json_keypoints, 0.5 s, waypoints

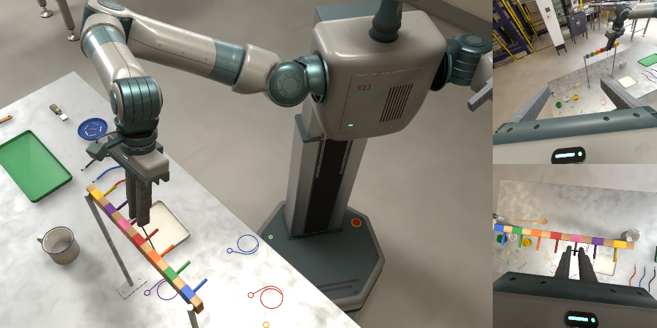R 384 -608 1309, 25 -17 -95, -82 -55 -12, 17. L 480 15 1548, 32 -82 -47, -94 -31 -10, 128. Camera 889 -480 2076, -61 11 -79, 18 98 0
{"right": {"points": [353.8, -587.1, 1423.1, 399.7, -597.3, 1311.1, 369.0, -617.8, 1306.6]}, "left": {"points": [441.5, 113.4, 1604.2, 410.4, -8.2, 1540.0, 550.2, 38.0, 1555.5]}}

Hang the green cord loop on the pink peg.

{"right": {"points": [357.4, -591.3, 1419.4, 402.1, -602.2, 1307.2, 373.6, -621.3, 1303.1]}, "left": {"points": [441.3, 113.8, 1604.1, 410.3, -7.9, 1540.0, 550.0, 38.3, 1555.6]}}
